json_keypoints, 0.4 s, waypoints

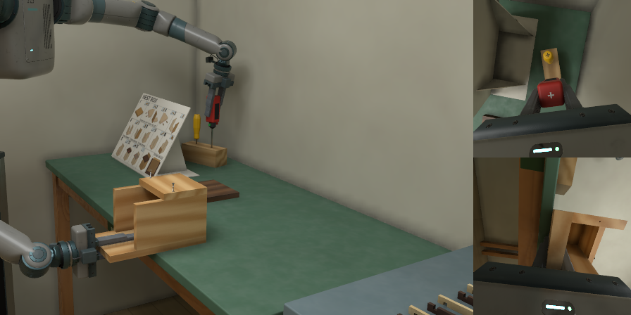R 448 -194 10, 81 59 0, 0 0 100, 18. L 534 669 214, -21 14 -97, 56 83 0, 42. Base. Camera 812 -1563 599, -8 97 -25, 100 9 3
{"right": {"points": [351.7, -265.2, 10.2, 448.2, -194.0, -9.2, 448.3, -193.9, 28.6]}, "left": {"points": [559.4, 652.2, 329.7, 551.3, 694.8, 213.6, 516.6, 643.8, 213.7]}, "base": [0.0, 0.0, 0.000]}

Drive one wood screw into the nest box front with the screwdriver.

{"right": {"points": [351.5, -265.3, 10.2, 448.0, -193.8, 1.8, 447.8, -193.9, 21.7]}, "left": {"points": [555.4, 582.5, 392.2, 554.2, 617.6, 274.6, 516.5, 582.9, 275.8]}}
